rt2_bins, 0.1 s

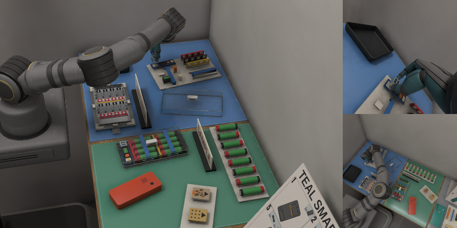R 481 199 54, 0 0 -100, -20 98 0, 6, tips 13 26 104, 13 52 105, 5 37 55. Base. Camera 228 -1201 1043, 16 74 -66, 98 -21 1

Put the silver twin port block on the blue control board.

0 129 128 126 128 128 128 255 128 128 128 128 128 128 128 128 128 128 128 128
